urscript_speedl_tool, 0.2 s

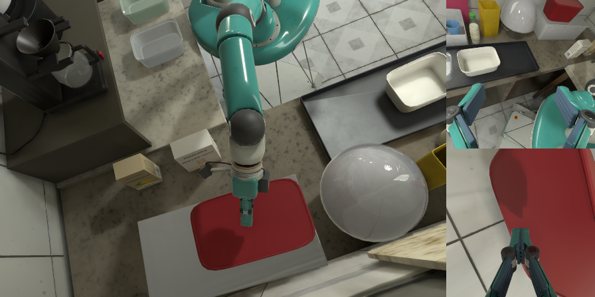R -76 724 75, -10 73 -68, 11 68 72, 0. L 376 630 851, -20 55 -81, -97 -25 8, 96. Camera 1068, -17 93 32, 98 18 0

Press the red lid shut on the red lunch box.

speedl(in_tool([-0.009, 0.001, 0.012, -0.12, 0.08, 0.07]), a=5) # right
rq_move(255) # right
speedl(in_tool([0.000, 0.000, 0.000, 0.00, 0.00, 0.00]), a=5) # left
rq_move(0) # left
